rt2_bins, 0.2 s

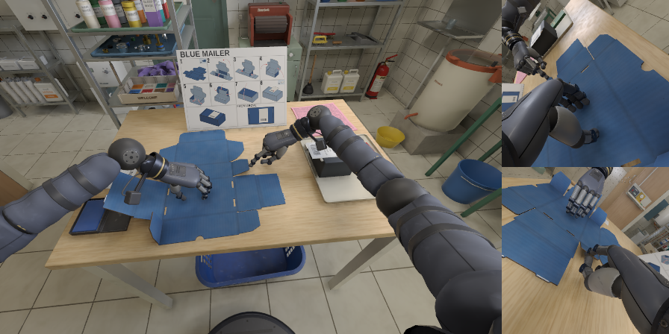R 610 -106 14, -1 24 -97, -6 97 24, 0, tips 33 78 95, 28 110 121, 5 40 64, -10 37 59, -22 38 55. L 489 139 18, 10 0 -100, -6 100 -1, 45, tips 15 -17 125, 21 -77 126, 4 -78 125, -12 -78 122, -28 -80 109. Base. Camera 126 -6 534, 67 -5 -74, -8 -100 0

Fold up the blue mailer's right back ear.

0 128 125 115 124 128 128 255 128 128 128 129 130 128 128 128 128 128 128 128 128 128 128 128 128 128 128 128 128 119 128 128 128 128 128 128 128 128 128 128 128 128 128 128 128 128 128 128
